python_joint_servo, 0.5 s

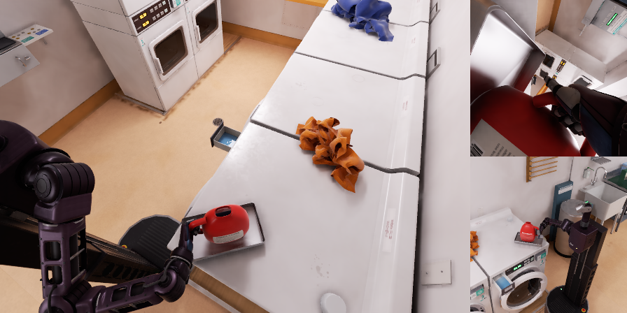R joints -52 14 70 113 -56 65 19, 188 -459 111, 88 -40 -25, 39 92 -8, 0, tips 55 81 66, 19 31 52, 4 30 47, -9 29 42, -23 28 49. Torso joints 830. Camera 65 -646 805, 48 27 -84, 47 -88 -2
arm.servo_j([-0.912, 0.246, 1.226, 1.970, -0.972, 1.140, 0.334])
arm.gripper.move(0.000)
arm.move_thumb(0.055, 0.081, 0.066)
arm.move_index(0.019, 0.031, 0.052)
arm.move_middle(0.004, 0.030, 0.047)
arm.move_ring(-0.009, 0.029, 0.042)
arm.move_little(-0.023, 0.028, 0.049)
torso.move(0.830)

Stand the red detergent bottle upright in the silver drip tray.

arm.servo_j([-0.892, 0.234, 1.206, 1.944, -0.983, 1.147, 0.286])
arm.move_thumb(0.054, 0.081, 0.067)
arm.move_index(0.019, 0.032, 0.050)
arm.move_middle(0.005, 0.033, 0.046)
arm.move_ring(-0.010, 0.030, 0.040)
arm.move_little(-0.024, 0.030, 0.046)
